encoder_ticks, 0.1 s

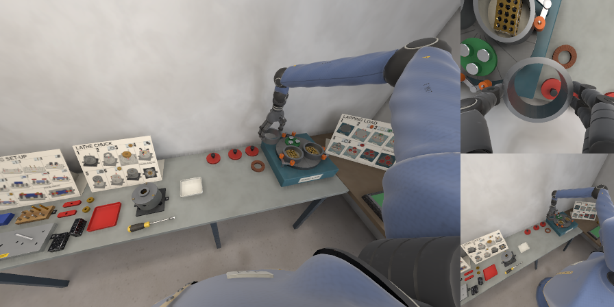R joints 103 45 -123 82 -68 12 25, 861 -453 214, 1 1 -100, -21 98 0, 119, tips 0 -71 177, 15 70 178, -15 70 179. Torso joints 845. Base. Head -12 46. Camera 138 -26 857, 67 -14 -72, -21 -98 0
3225,2564,651,2985,1278,2183,2329,119,0,-71,177,15,70,178,-15,70,179,845,0,0,2048,1911,2571

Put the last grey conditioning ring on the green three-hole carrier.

3238,2593,630,2961,1279,2194,2278,104,0,-46,178,15,50,179,-15,51,179,845,0,0,2048,1913,2572
